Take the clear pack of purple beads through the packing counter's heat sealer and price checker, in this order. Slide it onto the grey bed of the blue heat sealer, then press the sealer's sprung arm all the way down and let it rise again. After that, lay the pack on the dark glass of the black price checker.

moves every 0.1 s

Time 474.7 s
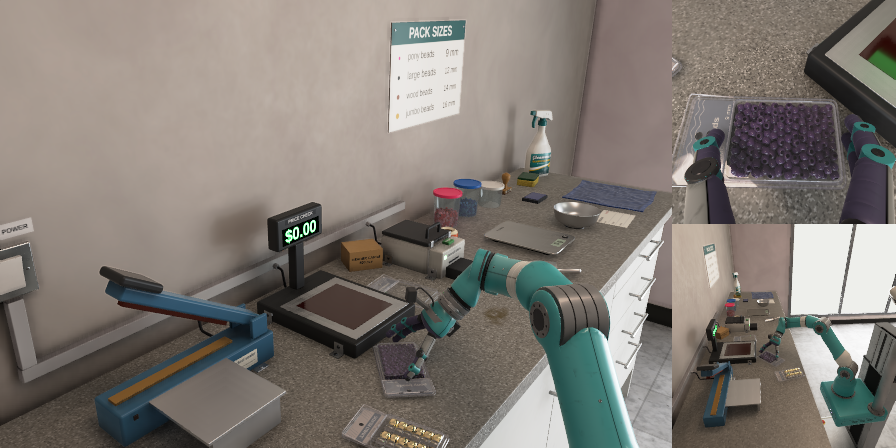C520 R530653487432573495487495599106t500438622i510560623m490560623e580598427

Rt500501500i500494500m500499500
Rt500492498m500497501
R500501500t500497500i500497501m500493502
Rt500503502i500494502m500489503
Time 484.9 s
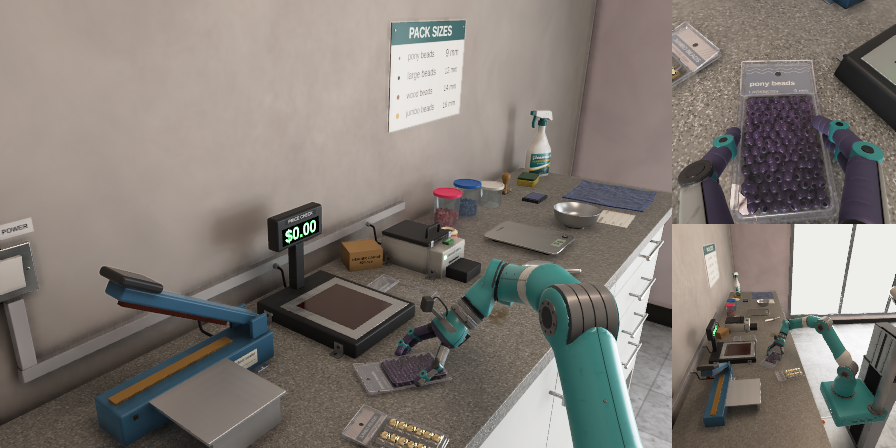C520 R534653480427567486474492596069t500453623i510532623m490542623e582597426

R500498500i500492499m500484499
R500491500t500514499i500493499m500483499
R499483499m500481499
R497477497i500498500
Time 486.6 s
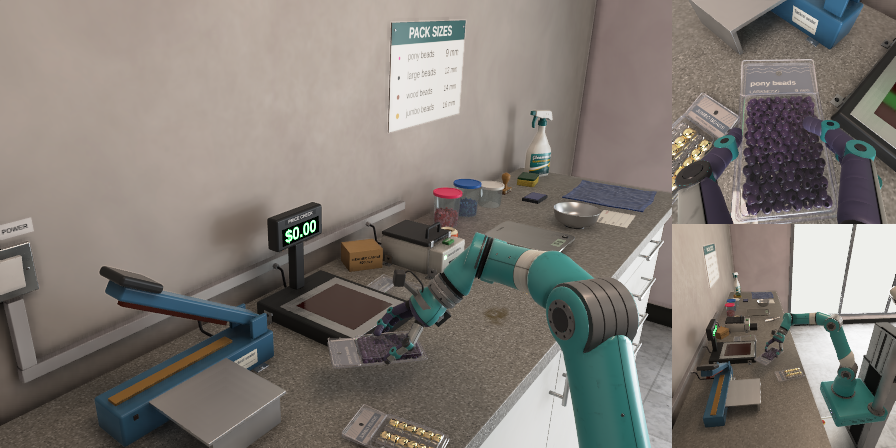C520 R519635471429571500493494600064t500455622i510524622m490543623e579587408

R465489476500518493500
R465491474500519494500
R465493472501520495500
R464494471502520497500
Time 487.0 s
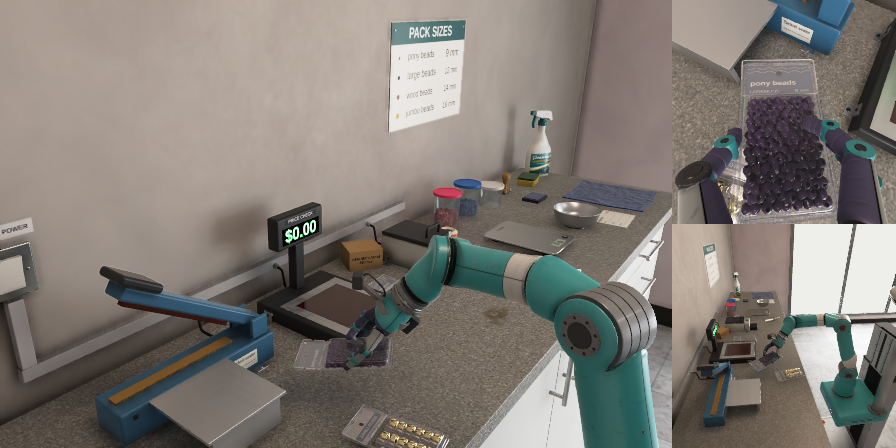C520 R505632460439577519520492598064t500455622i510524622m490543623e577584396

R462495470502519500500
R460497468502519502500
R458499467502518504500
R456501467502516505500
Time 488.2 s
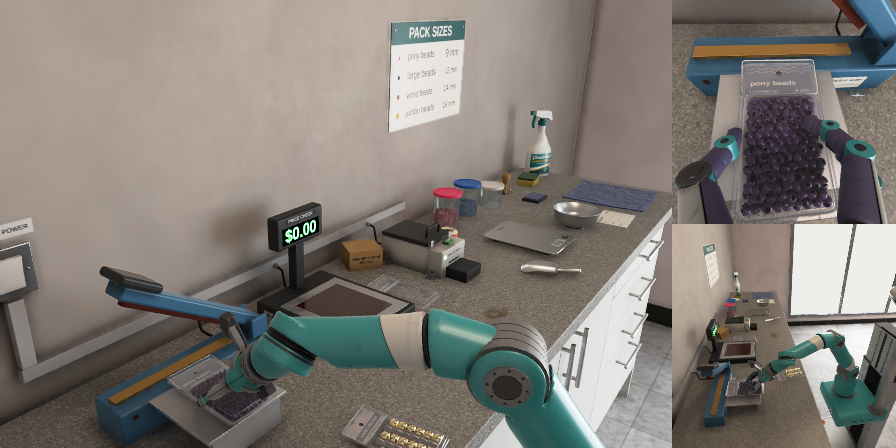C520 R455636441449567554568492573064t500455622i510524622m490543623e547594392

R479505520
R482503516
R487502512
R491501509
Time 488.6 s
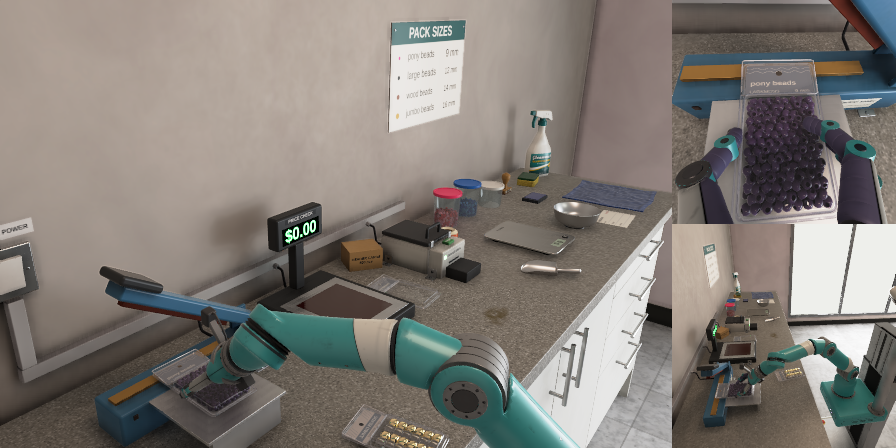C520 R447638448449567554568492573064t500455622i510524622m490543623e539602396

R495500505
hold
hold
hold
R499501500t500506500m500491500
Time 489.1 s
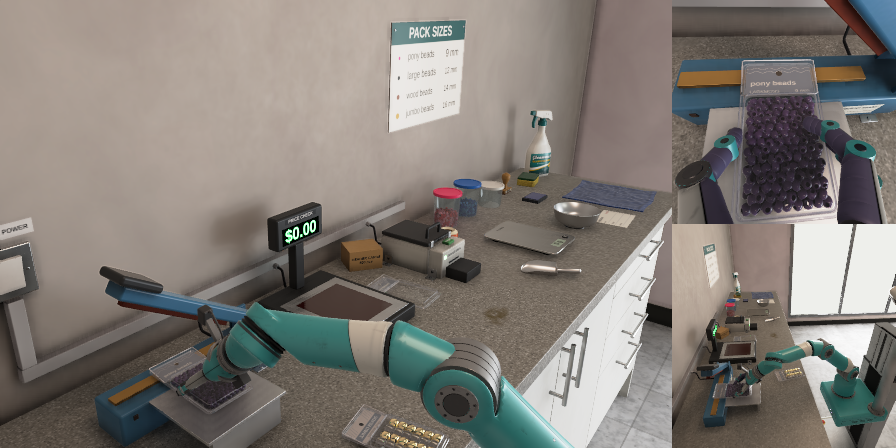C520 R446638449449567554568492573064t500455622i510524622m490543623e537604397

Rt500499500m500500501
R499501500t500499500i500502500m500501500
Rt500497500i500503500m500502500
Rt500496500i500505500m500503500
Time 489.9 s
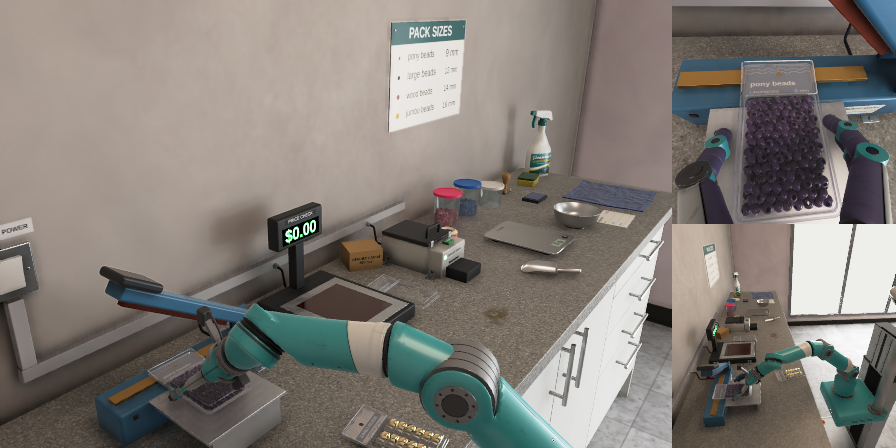C520 R446638449449567554567492573097t500441622i510547624m490558623e537604397

Ri500509499m500498500
Rt500502500
hold
R500497500
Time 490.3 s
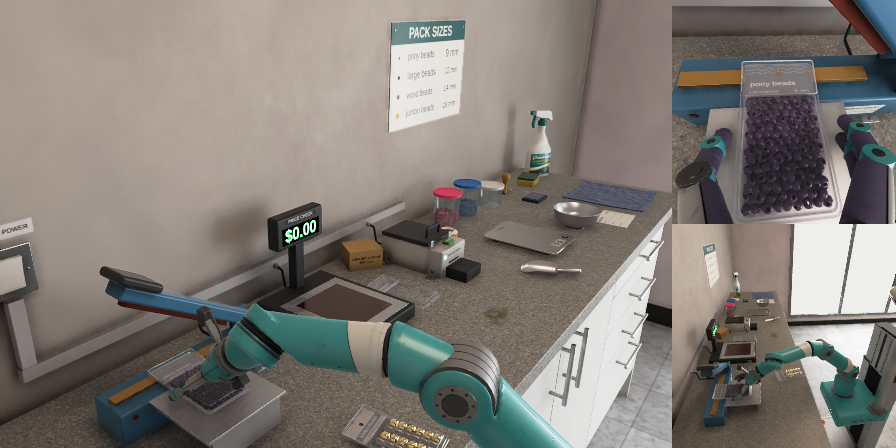C520 R446638449449567554567492573098t500443622i510555623m490556623e537604397

R500491500e500492500
R500485500e500484500
R500479500e500479500
R500475500e499480500
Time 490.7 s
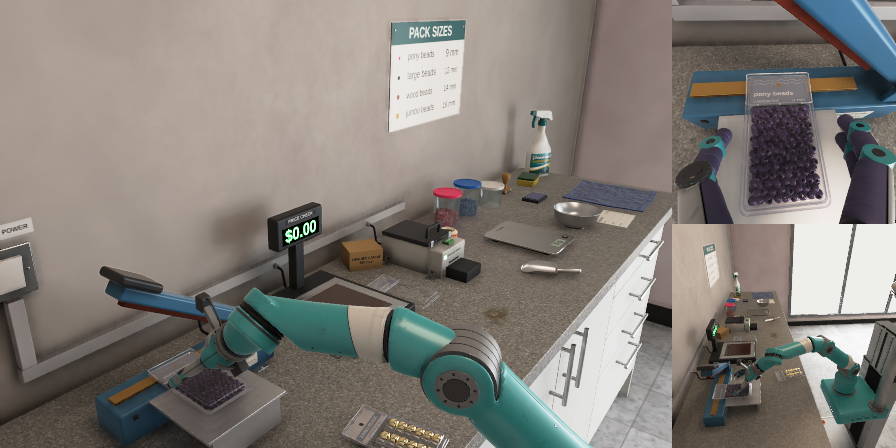C520 R446631449449567554568492573098t500443622i510555623m490556623e537599397

R500474500e499480500
R500477500e500480500
R500481500e500480500
R500480500e500480500
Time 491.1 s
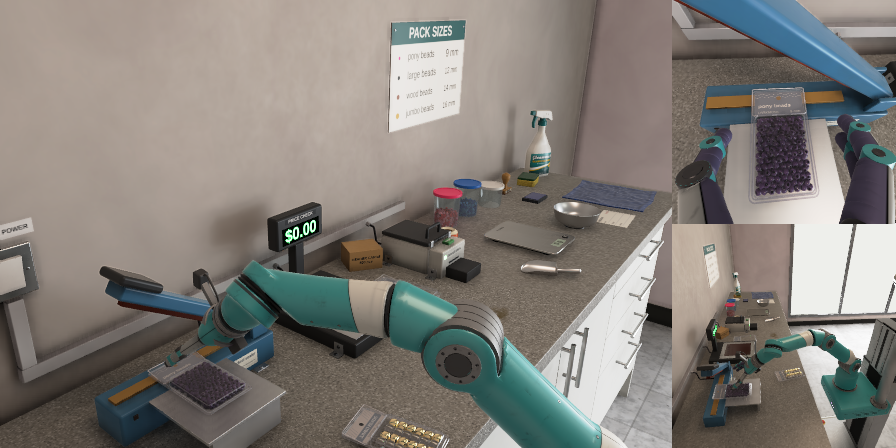C520 R446621449449567554567492573098t500443622i510555623m490556623e537590397

R500480500e500480500
R500481500e500480500
R500481500e500480500
R500481500e500480500
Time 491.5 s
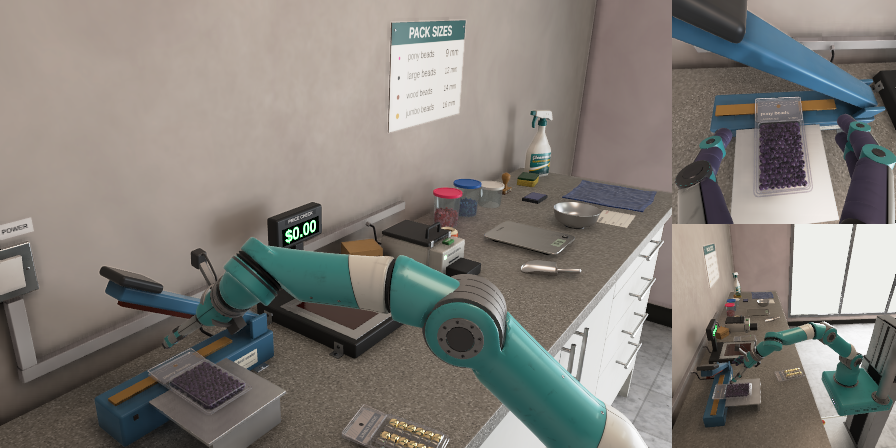C520 R446613449449567554568492573098t500443622i510555623m490556623e537582397

R500480500e500480500
R500480500e500480500
R500480500e500480500
R500481500e500480500
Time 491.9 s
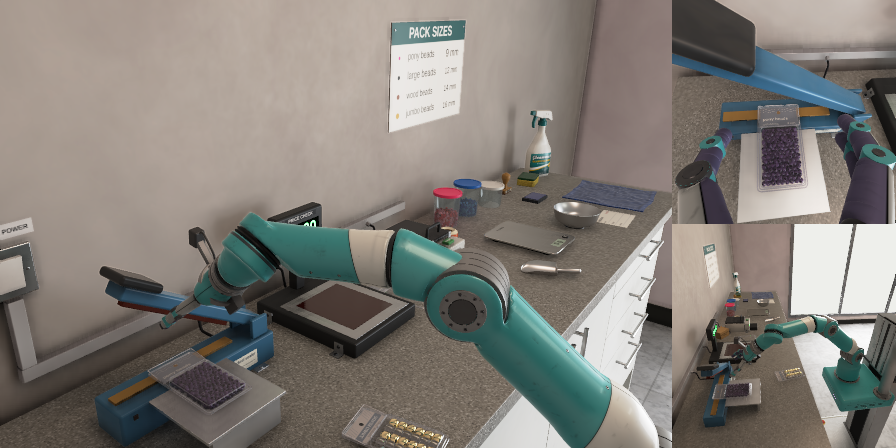C520 R446605449449567554568492573098t500443622i510555623m490556623e537574397

R500480500e500480501
R500480501e500480501
R500483501e500479500
R500488500e500481500
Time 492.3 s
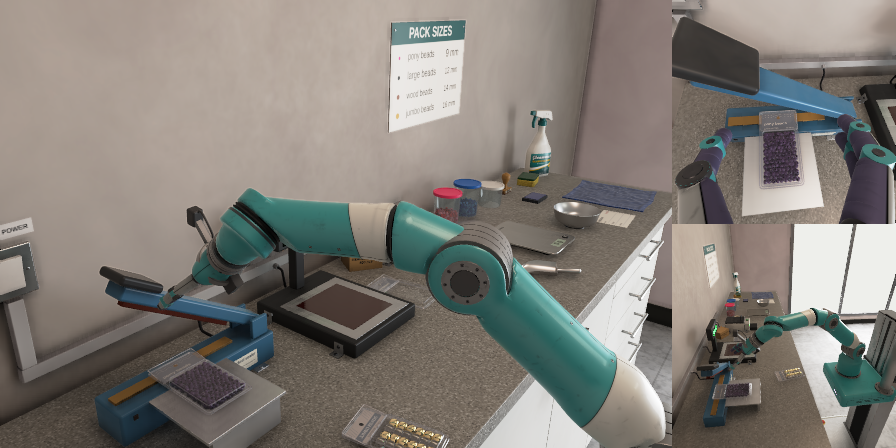C520 R446597449449567554568492573098t500443622i510555623m490556623e537565397

R500494500e500489500
hold
hold
hold
hold
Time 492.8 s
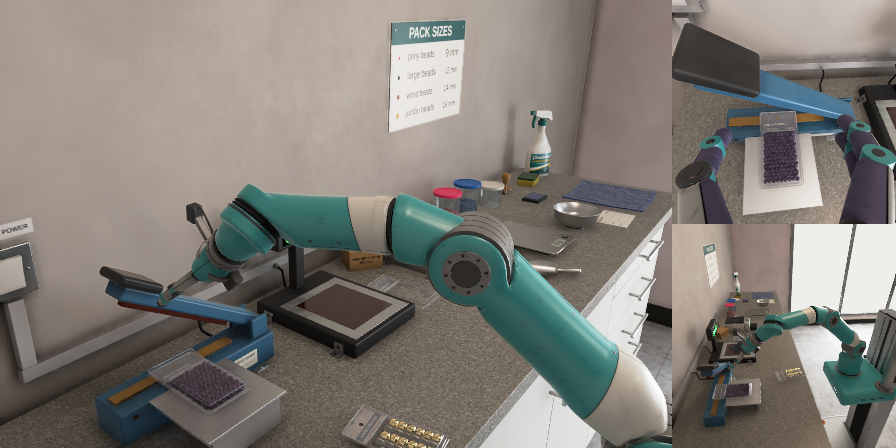C520 R446597449449567554568492573098t500443622i510555623m490556623e537563397

R498497498499499503500t500508500i500493500m500493500
R496493497499497506500t500512500i500488500m500488500
R494489496499495510500t500511500i500488500m500489500
R492487495498494513500t500508500i500489500m500489500
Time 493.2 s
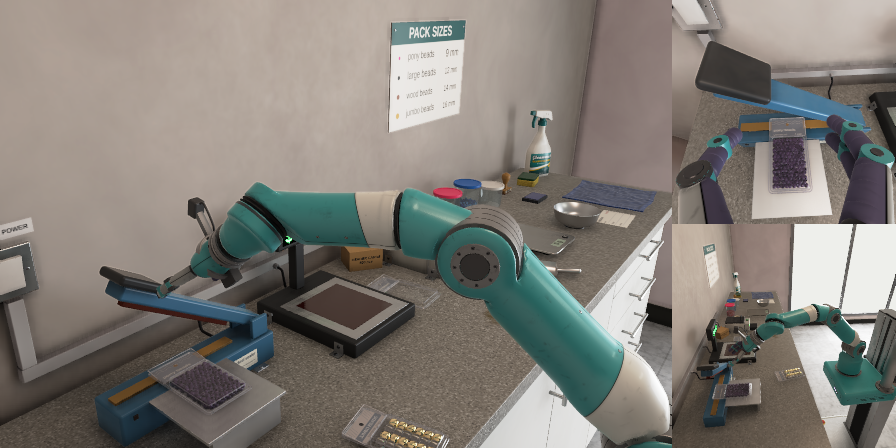C520 R443593448440562550564500577076t500454622i510544623m490545623e539560397

R489485494497493516500t500505500i500488500m500489500
R487485494497492517500t500504500i500488500m500489500
R483484496498492517500t500505500i500488500m500489500
R479485501498493516500t500507500i500488500m500488500
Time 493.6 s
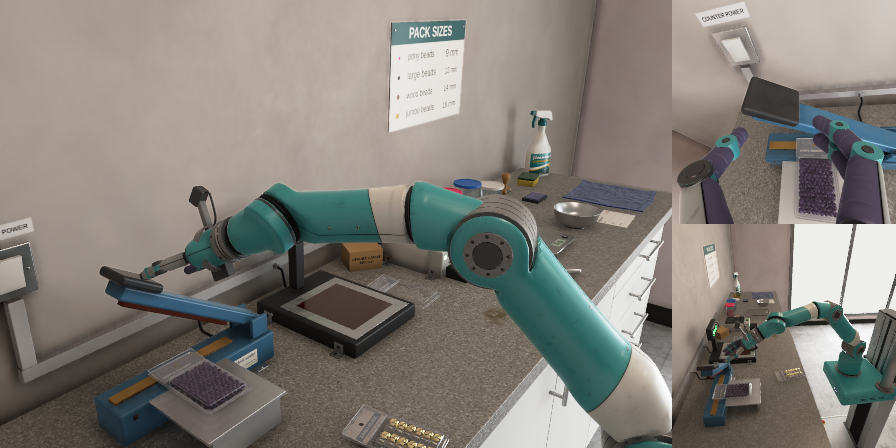C520 R437587446422547541554517583058t500459622i510531623m490533623e542558398

R473491512499496512500t500509500i500488500m500488500
R470499520500498507500t500509500i500488500m500488500
R472508517t500509500i500487500m500488500
R477515508500499500500t500512500i500494500m500489500
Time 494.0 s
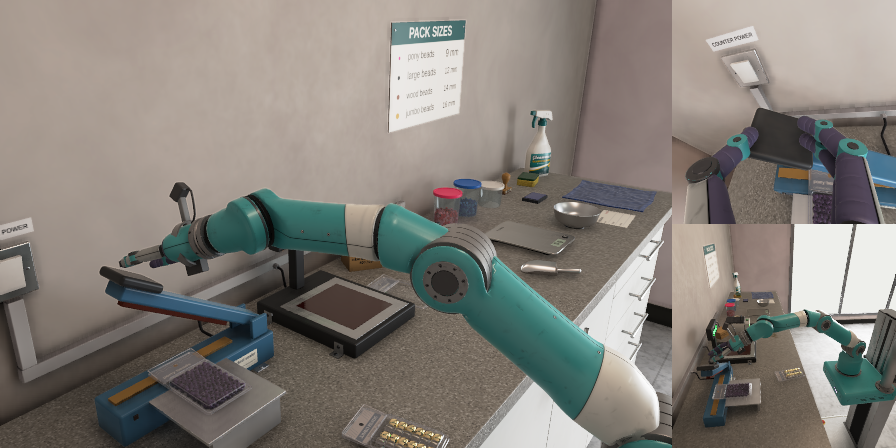C520 R425587452417541538550522584034t500470622i510517624m490519624e534568403

R482521497501498499500t500512500i500494500m500494500
R485528489502498497500t500512500m500495500
R485537484504498495500t500505500
R484544481505497494500t500503499i500495499m500495499
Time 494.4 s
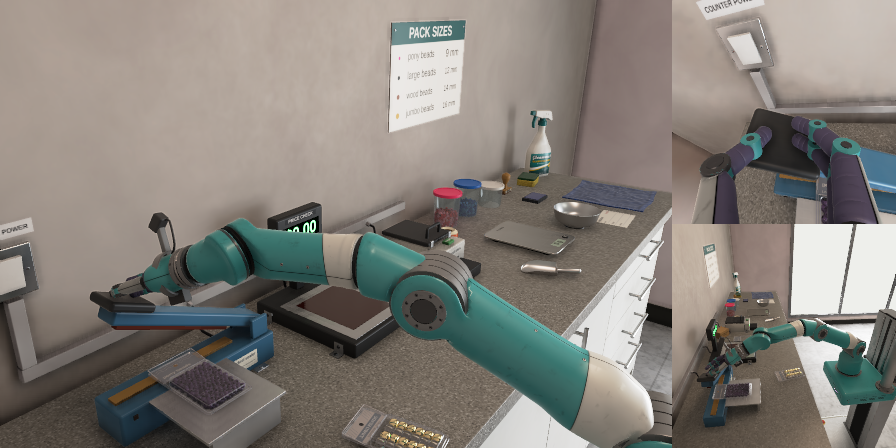C520 R419600447418543538548516586018t500481622i510514623m490513624e527577403

R485548483506496493500t500507497i500492497m500493497
R488547485506496493500t500510496i500491496m500490496
R491543488505496494500i500493497
R493538490503497495500m500493498
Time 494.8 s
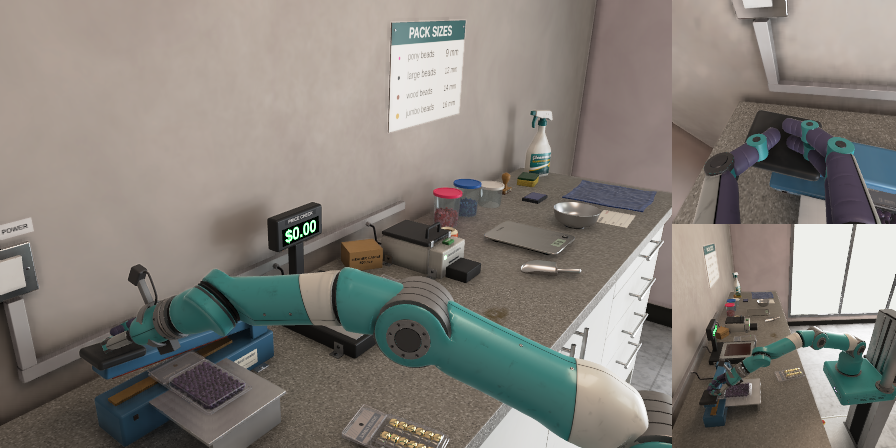C520 R414617442420547537544505590002t500490619i510505620m490508621e523585401

R496532494502497496500
R497526496502498497500t500501500
R498520498501499497500t500495504i500509503m500506502
R499515498501499498500t500495504m500508503
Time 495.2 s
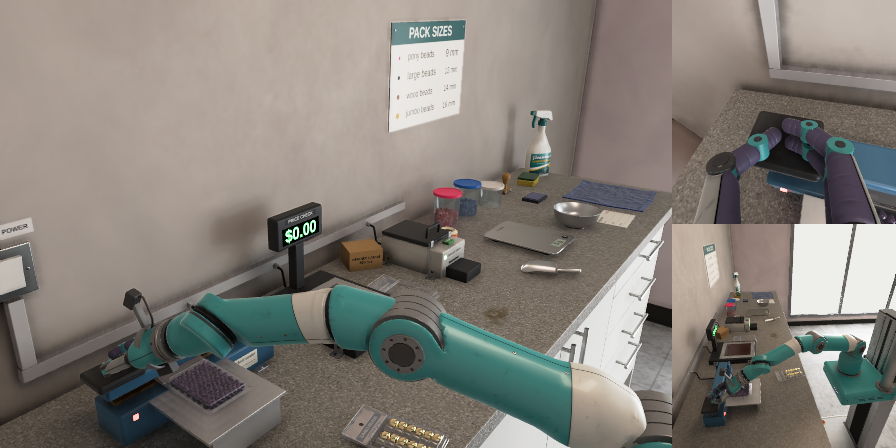C520 R413624440420549536542501591004t500489620i510507621m490507621e521589401

R499515498m500509503
Rm500509503
Rm500509504
hold
R500516501m500509504
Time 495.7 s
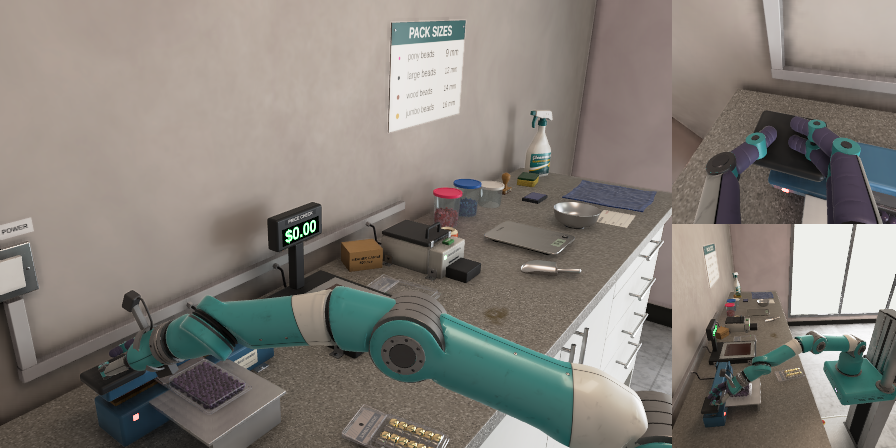C520 R413624440420548536541500591011t500486622i510513623m490510621e520589400

Rm500510504
R500518501m500510505
Rm500511505
hold
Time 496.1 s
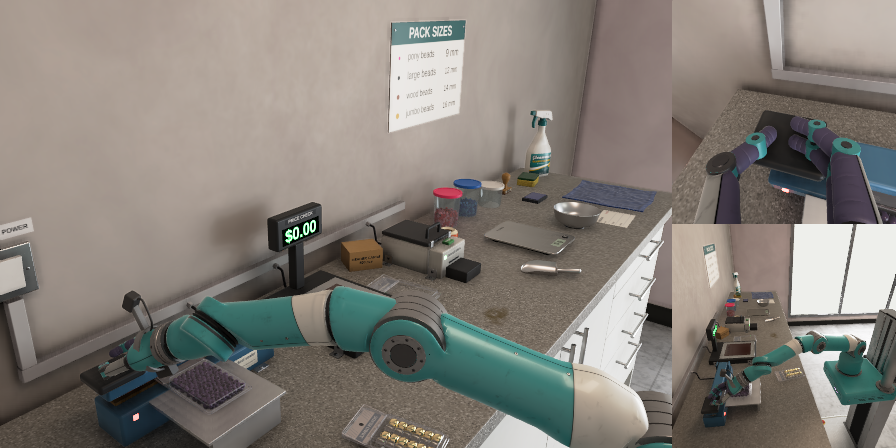C520 R413624439420547536541499591011t500486622i510513623m490510622e521589400

R499518502m500512505
hold
Rm500513505
hold
Rm500514505
Rm500515506
hold
Rm500516506
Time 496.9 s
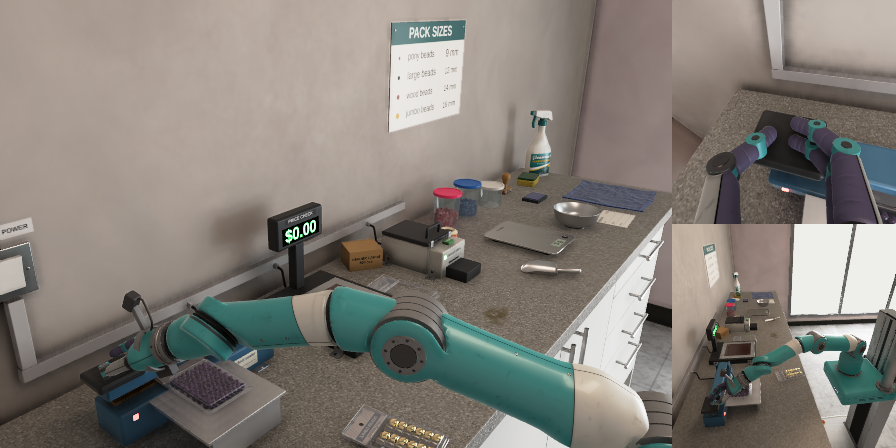C520 R413624439420547536541499591011t500486622i510513623m490510622e520589400

Rm500517505
Rm500517505
Rm500518505
hold
Rm500519505
hold
Rm500520505
hold
Rm500520505
Rm500521505
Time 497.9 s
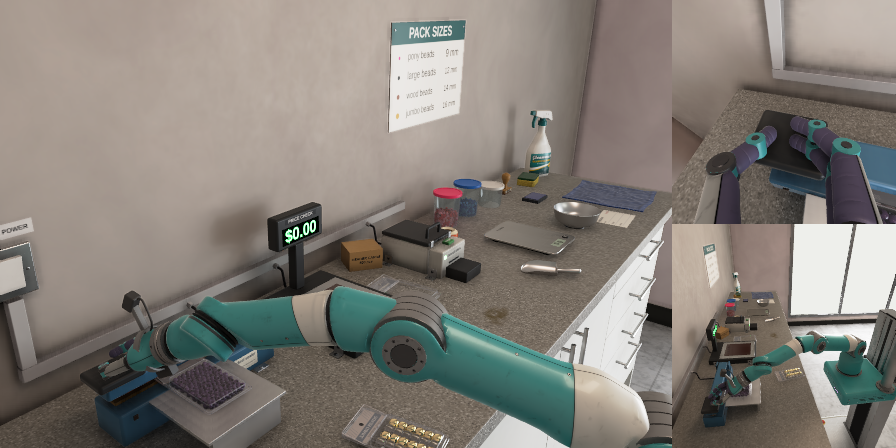C520 R413624439420547536541499591012t500486622i510513623m490511623e520589400

hold
hold
Rm500522505
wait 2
R500509505497501498500m500522505
R501498506496502500500m500523505
R503483508495503502500
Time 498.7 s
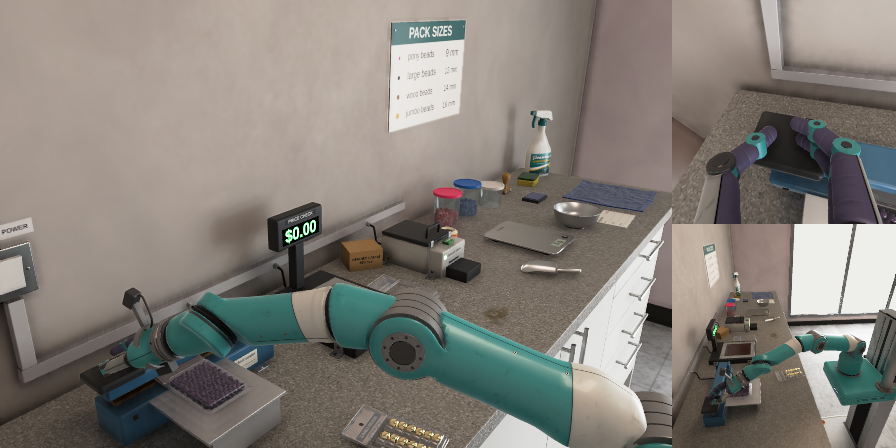C520 R414623440420548536542502591017t500486622i510513623m490521626e521588400

R505467508495504504500
R509456511494504506500m500510501
R511453515493504507500m500505501
R513455518494504506500m500501500
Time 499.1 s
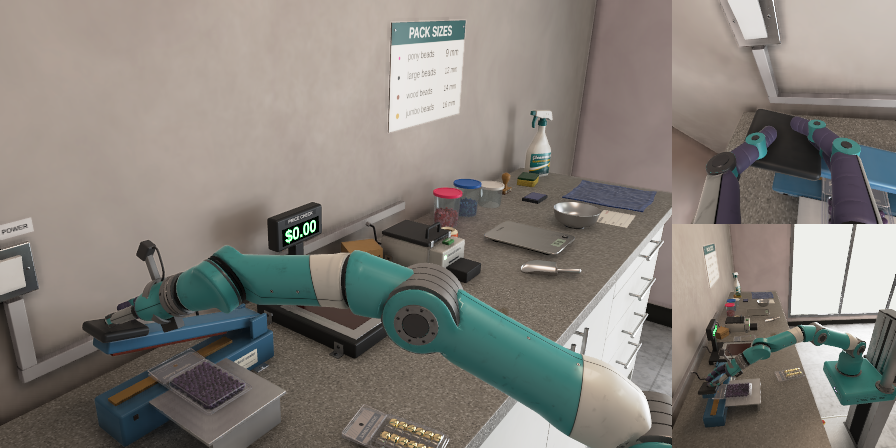C520 R417604445418544537546513588021t500486622i510513623m490530628e525581402

R514459517495504505500m500496500
R513464516496503504500m500490498
R512470515496502504500m500486497
R510476513m500486496
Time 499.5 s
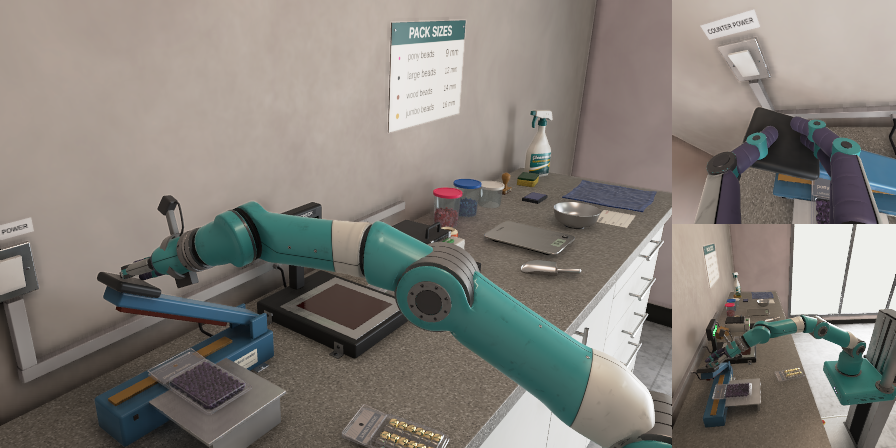C520 R423590452417541537549521585015t500487622i510513623m490520626e529575404

R507482509498501502500
R504490505
hold
hold
R499500500
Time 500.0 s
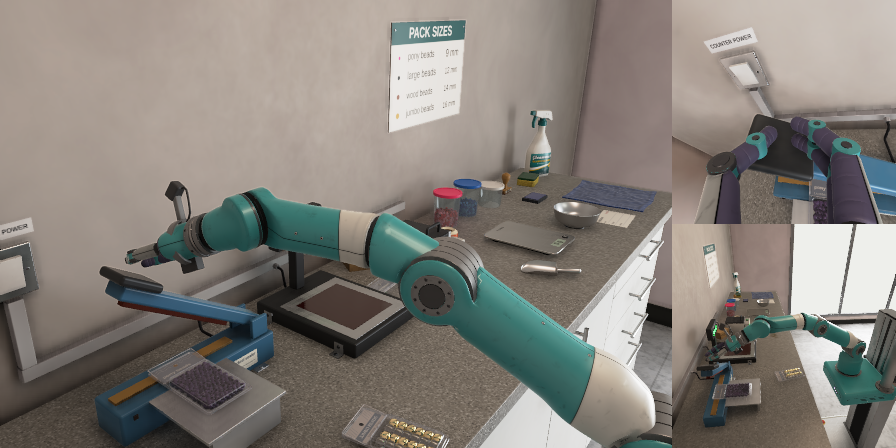C520 R424587453417541537549522584012t500486622i510513623m490513623e531573405

hold
hold
R507500494501500498500t500496500i500504501m500504500
R515500488501501497500t500487500i500513501m500513500
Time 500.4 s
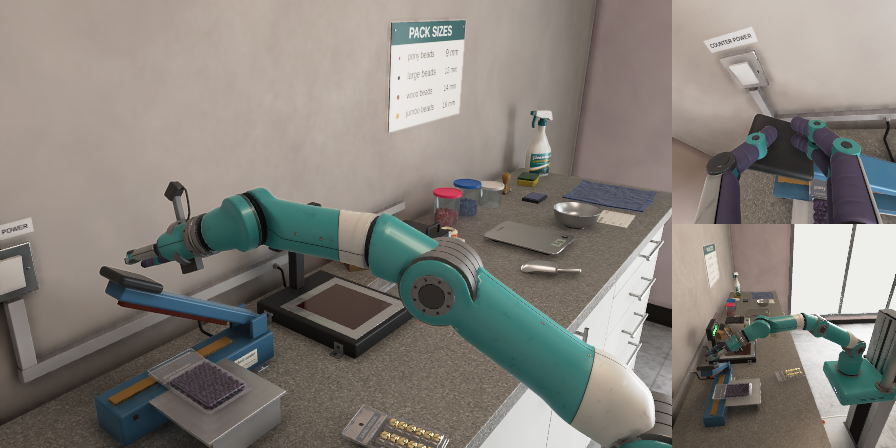C520 R425587452417542538549521584014t500486622i510513623m490514623e531572405

R523499481501501495500t500479500i500521500m500521500
R528502478500501493500t500474500i500526500m500526500
R528515481501501491500t500473500i500528500m500528500
R526529487501502489500t500472500i500527500m500528500
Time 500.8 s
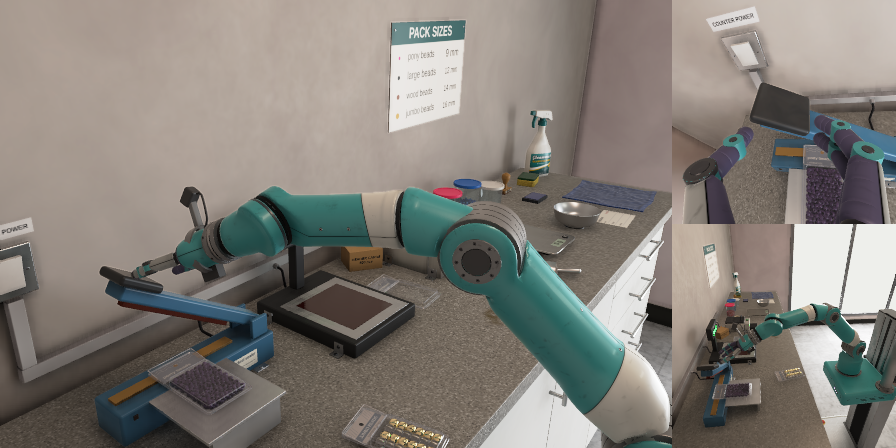C520 R435589444422548540552516584065t500460623i510539624m490539624e541559398

R520542496501502487500t500477499i500524499m500523499
R514548503502502487500m500515499
R509551508502502489500m500507499
R507550509501502490500
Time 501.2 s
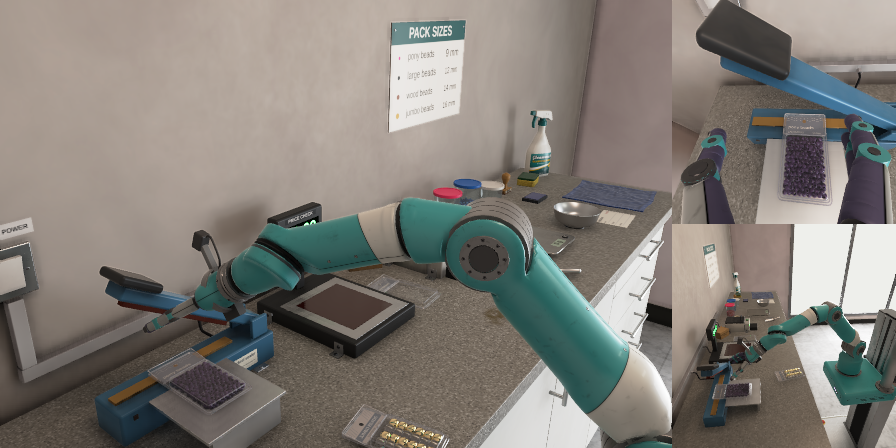C520 R442608445432559543556504583106t500437622i510562623m490563623e541559398

R506546508501502491500
R505540507502502492500
R505534506501502493500
R504528505501501494500
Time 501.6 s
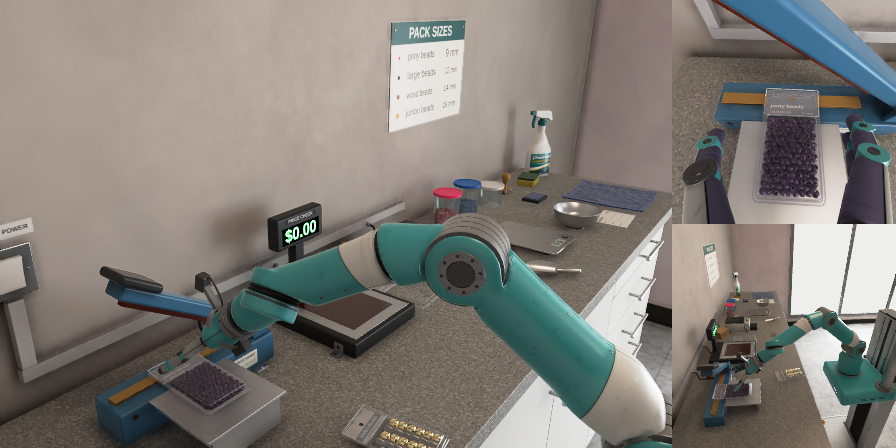C520 R444625448440566546558496581106t500436622i510563623m490563623e536564400

R503521504501501495500
R502516503
R501509501500500498500
hold
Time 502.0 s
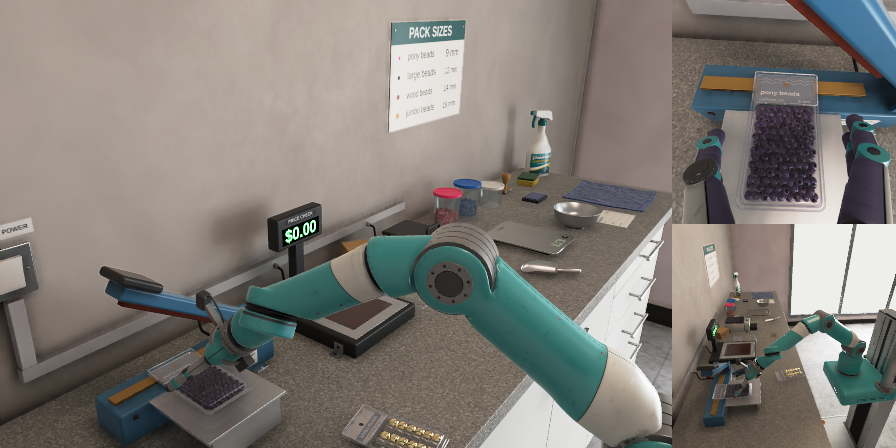C520 R445632449444568547559492581106t500436622i510563623m490563623e534567401

hold
hold
R500508501t500509500i500492500m500492500
R500515501t500513500i500488500m500488500
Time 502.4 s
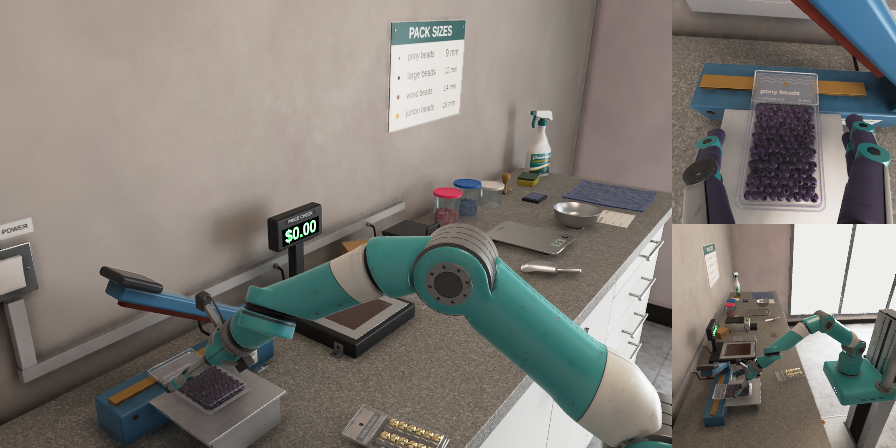C520 R446633449444568547559492581106t500438622i510561623m490561624e533568401

R500516500t500512500i500488500m500489500
R500511500t500509500i500489500m500490500
R500505500t500507500i500489500m500490500
Rt500506500i500489500m500490500
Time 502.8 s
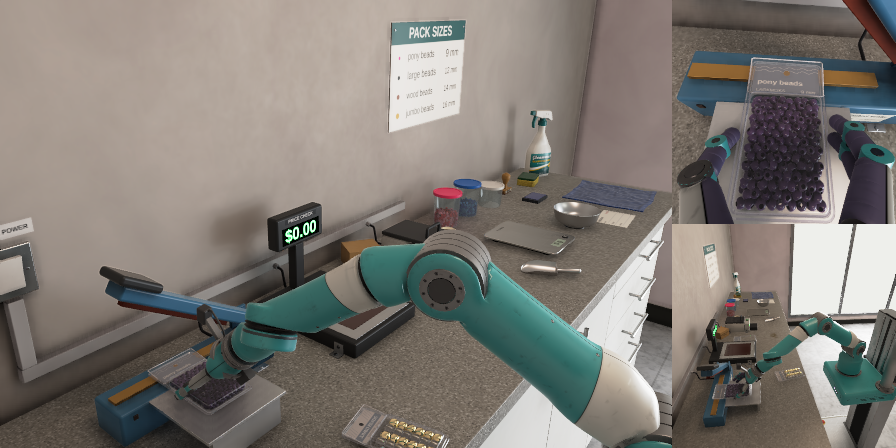C520 R445638449444568547558492581080t500452622i510546623m490547624e532570401

Rt500505500i500490500m500490500
Rt500498500i500496499m500502499
R500500500t500493500i500496500
Rt500502501i500498500m500497500
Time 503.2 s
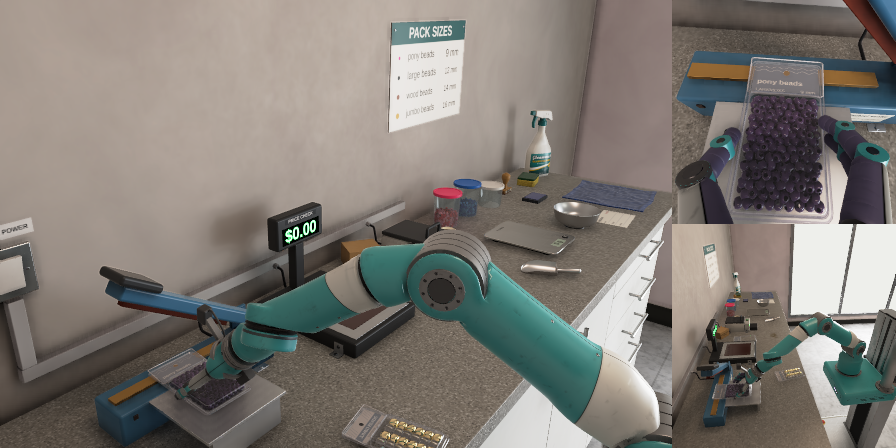C520 R445638449444568547559492581077t500450623i510537623m490545623e532570401

Rt500511500i500493500m500490500
R501499499t500517500i500491499m500487500
R503494497m500488500
R506488495t500513499i500493499m500485499
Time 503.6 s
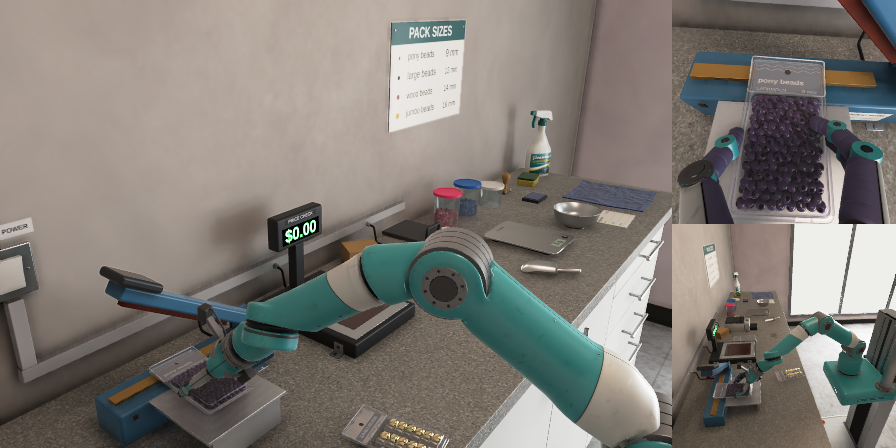C520 R446637449444568547559492581066t500456623i510529622m490544623e532569401

R509487493i500495500m500483500
R510490492
R506495495
R502498498
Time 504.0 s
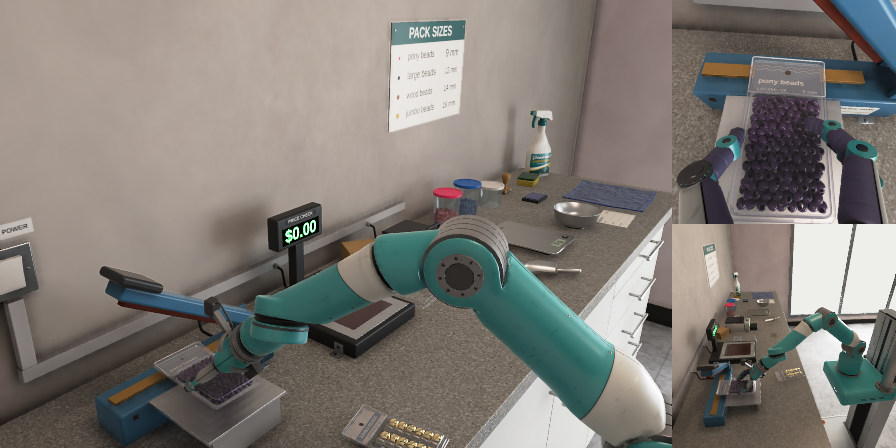C520 R449633446444568547559492581064t500457622i510525622m490545623e536564399

hold
hold
R509497498
R518495497499500499500
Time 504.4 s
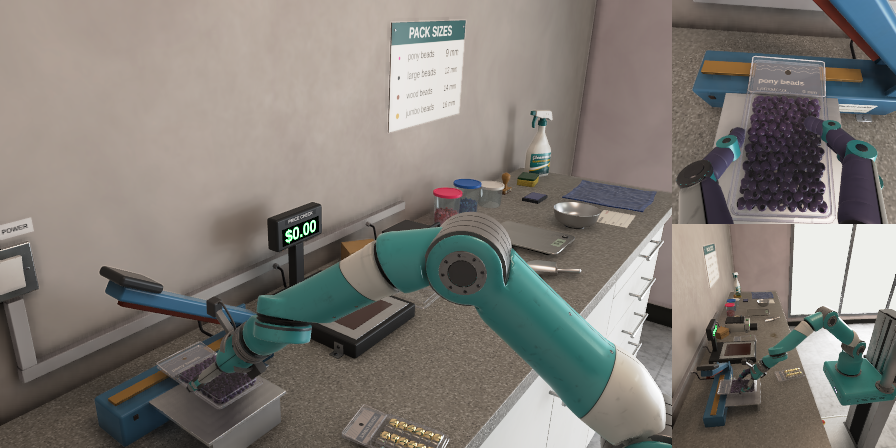C520 R451632446444569547558492581063t500457622i510525622m490545623e537563399

R528492496498499498500
R534491498497499497500
R540491507497500496500
R543492517497501495500
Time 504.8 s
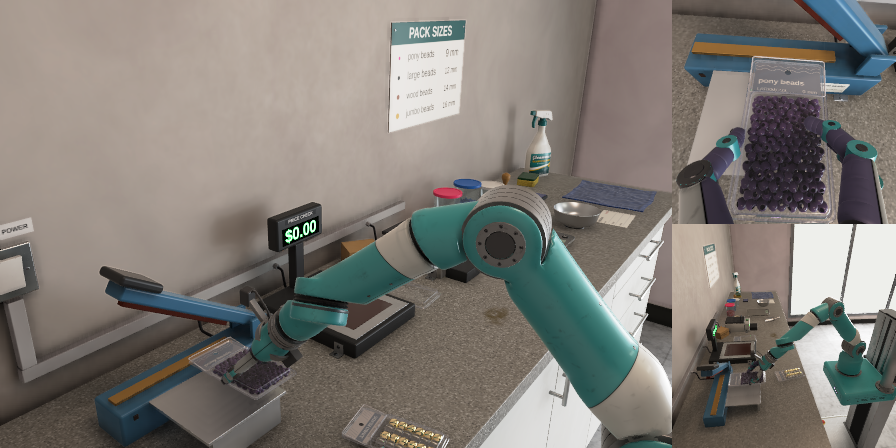C520 R466629447447572544557493581063t500457622i510525622m490545623e546555398

R542494527498502495500
R540495534498502496500
R537496540499502496500
R534497544499502497500
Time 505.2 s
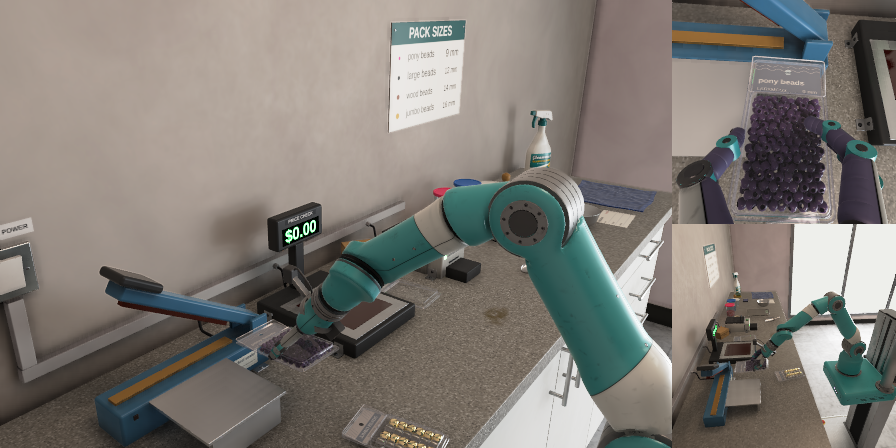C520 R482627461452576544559491580063t500457622i510525622m490545623e555551402

R530500546
R526503548501501500500
R523506550
R521508551502500501500
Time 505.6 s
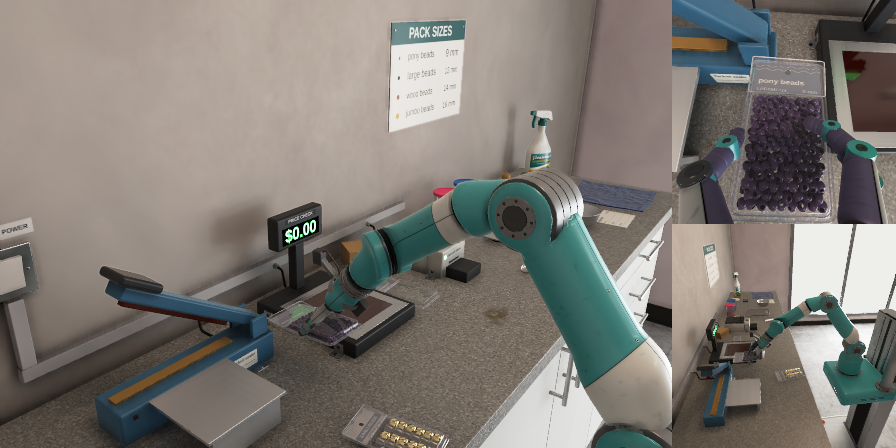C520 R493629482453576544560491579063t500457622i510525622m490545623e558554412

R519509552502499502500
R517510552502499503500
R516511552502499503500
R514511550503498504500
